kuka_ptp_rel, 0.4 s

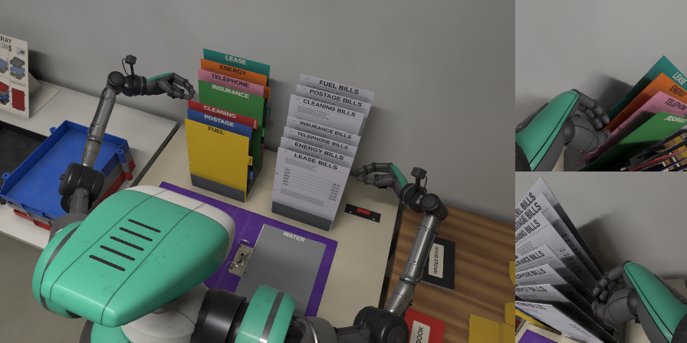R joints 50 48 -10 74 101 -71 22, 619 -306 246, -2 91 -42, 100 -1 -8, 7, tips 15 36 124, 23 58 125, 6 58 125, -10 40 66, -21 39 59. L joints 74 39 -24 49 103 -72 19, 692 279 300, -4 -94 -34, -100 1 8, 7, tips 15 -36 124, 24 -58 125, 6 -58 125, -10 -40 66, -21 -39 59. Torso joints 202. Base. Camera -153 -252 1137, 59 20 -78, 35 -94 2

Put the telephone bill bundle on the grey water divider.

R: PTP_REL {A1 -0.97, A2 -0.73, A3 -0.80, A4 3.24, A5 -1.32, A6 2.13, A7 2.54}
R: GRIP(7.2)
L: PTP_REL {A1 -1.59, A2 0.96, A3 -2.47, A4 4.87, A5 1.49, A6 3.22, A7 2.83}
L: GRIP(7.4)
